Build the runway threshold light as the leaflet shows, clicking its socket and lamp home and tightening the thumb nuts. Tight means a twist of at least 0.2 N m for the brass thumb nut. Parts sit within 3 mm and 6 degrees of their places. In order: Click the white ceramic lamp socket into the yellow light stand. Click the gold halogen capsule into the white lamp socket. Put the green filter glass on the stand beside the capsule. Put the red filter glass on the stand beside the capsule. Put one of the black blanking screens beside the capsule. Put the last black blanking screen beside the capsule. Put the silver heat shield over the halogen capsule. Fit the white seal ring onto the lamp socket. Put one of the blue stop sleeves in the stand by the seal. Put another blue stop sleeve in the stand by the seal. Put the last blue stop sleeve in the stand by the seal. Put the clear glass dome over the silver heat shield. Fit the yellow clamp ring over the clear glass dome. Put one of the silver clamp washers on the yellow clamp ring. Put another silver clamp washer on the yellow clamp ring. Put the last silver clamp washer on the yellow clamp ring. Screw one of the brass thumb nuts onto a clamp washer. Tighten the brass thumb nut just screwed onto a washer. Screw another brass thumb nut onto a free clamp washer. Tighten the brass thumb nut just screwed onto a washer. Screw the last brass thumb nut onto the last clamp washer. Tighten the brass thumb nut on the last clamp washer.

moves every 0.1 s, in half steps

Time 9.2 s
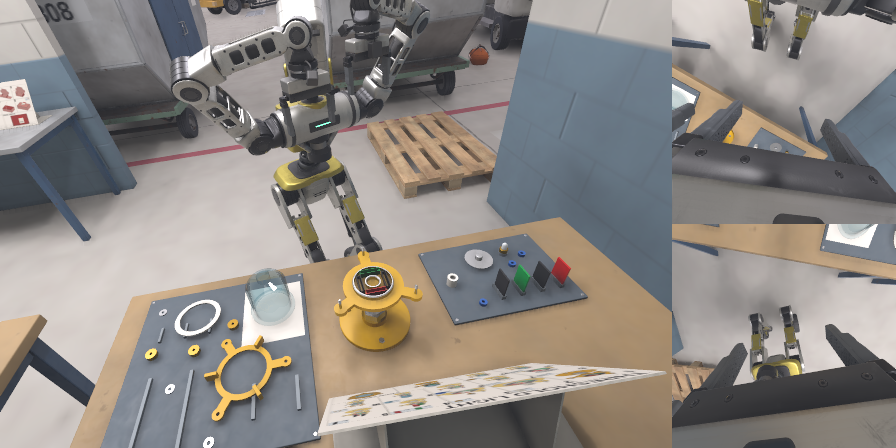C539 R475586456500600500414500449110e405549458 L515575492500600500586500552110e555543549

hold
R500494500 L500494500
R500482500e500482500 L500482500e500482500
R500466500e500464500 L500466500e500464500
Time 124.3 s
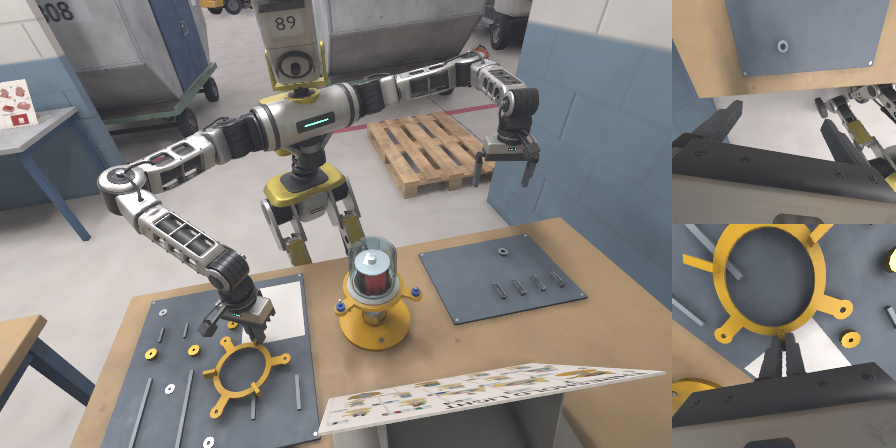C539 R439664354503600496406504535007e381584393 L596629436500600500401500514110e591574508

R531434519500508500500
R546422525500510500500
R555422530500510500500e522468490
R558422531500512500500e530464487
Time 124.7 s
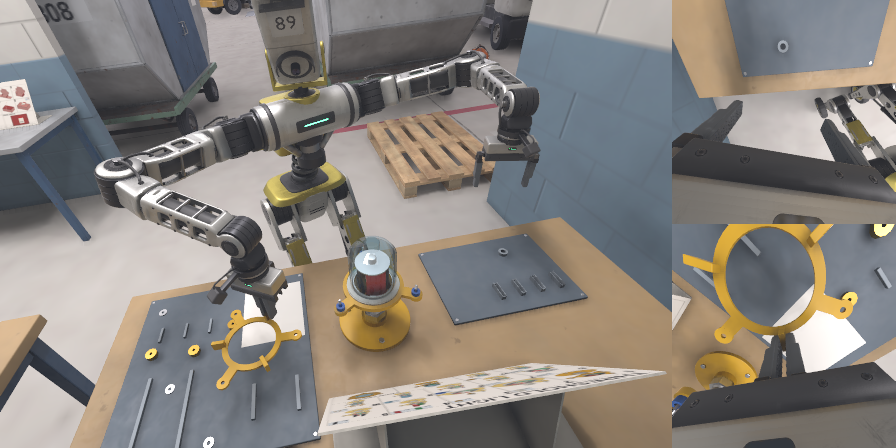C539 R449647360503600495409504542007e383578392 L596629436500600500401500514110e591574508

R557422533502512501500e532464488
R556422532502512501500e534466489
R556424532500512500500e537462491
R557424533500512500500
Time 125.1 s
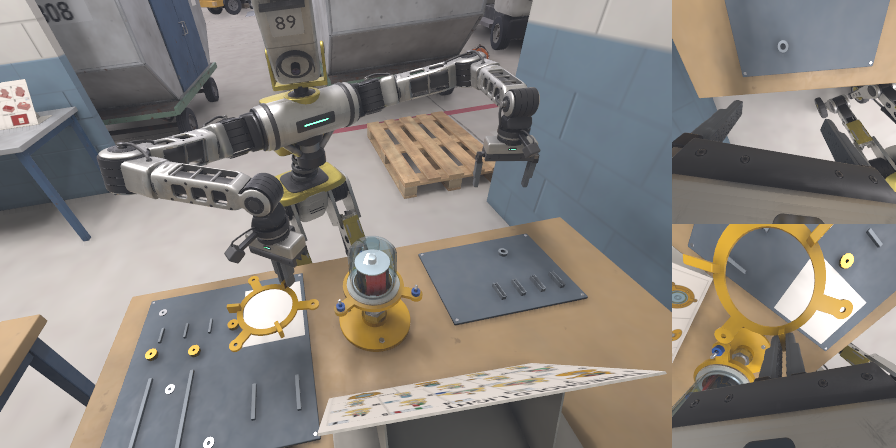C539 R462630367502600496414504551007e391570390 L596629436500600500401500514110e591574508

R558422531502512501500
R556422530502512501500
R557424533500510500500
R559426534501512498500
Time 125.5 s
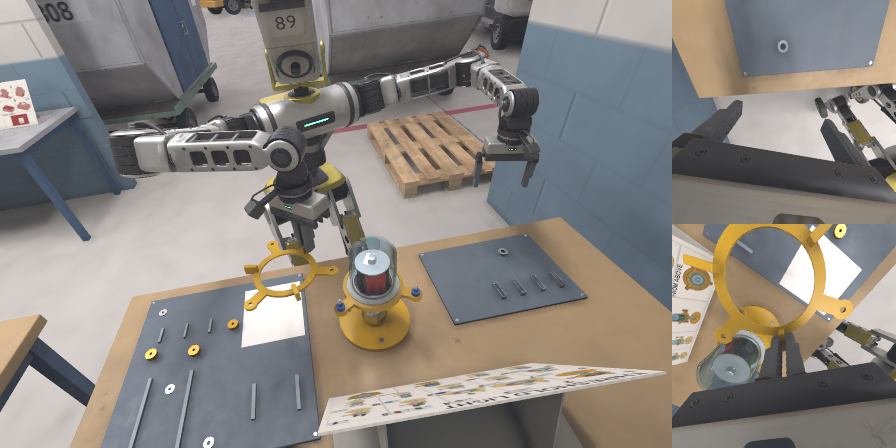C539 R475613374501600497419503558007e401562388 L596629436500600500401500514110e591574508

R563430536501514498500e558454507
R568444538502514501500e566456509
R575458543502514501500e575464508
R582478547502516501500
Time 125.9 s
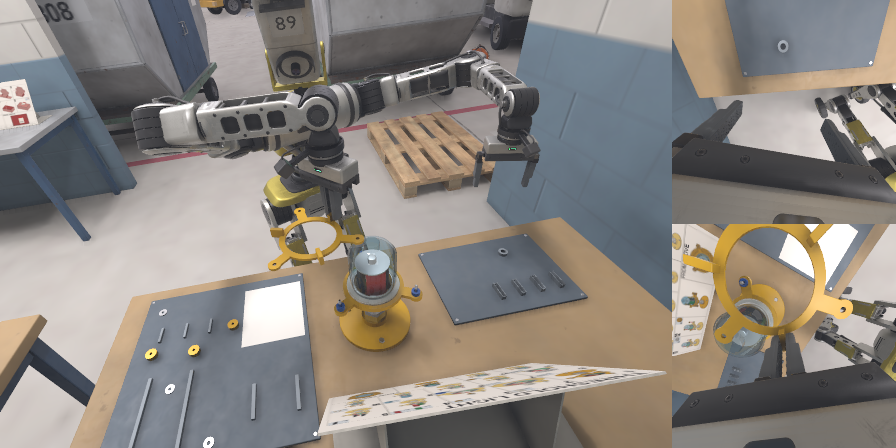C539 R490602383501600499426501567007e416553390 L596629436500600500401500514110e591574508

R586496548500518500500
R580502546500518500500
R569502541502516501500
R552502531502510501500
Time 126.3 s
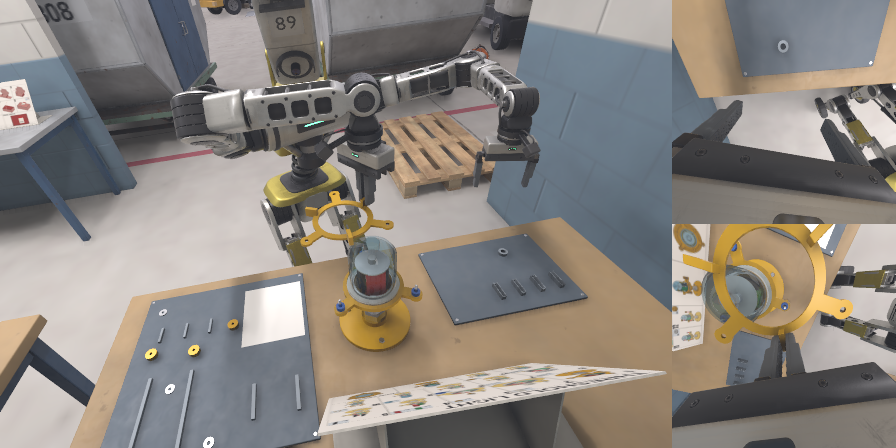C539 R507602393500600500435500576007e433550392 L596629436500600500401500514110e591574508

R535500519500506500500
R518498508
hold
hold
R498500499
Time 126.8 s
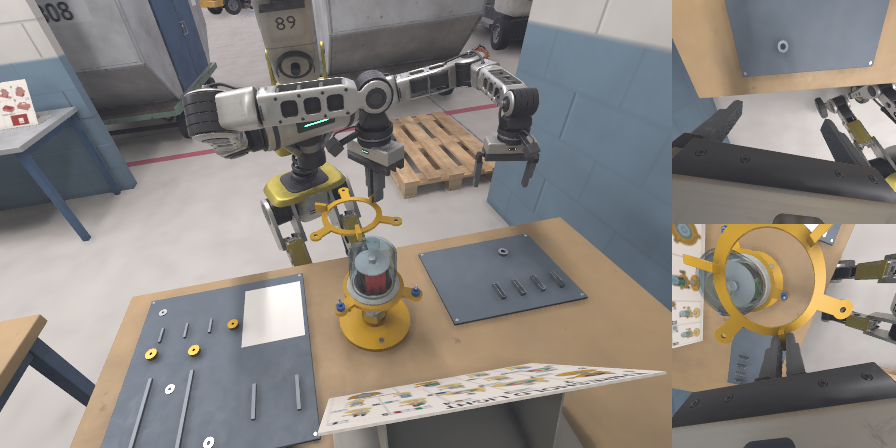C539 R510602395500600500436500577007e438550394 L596629436500600500401500514110e591574508

hold
hold
B505500500
B517500500
B532500500
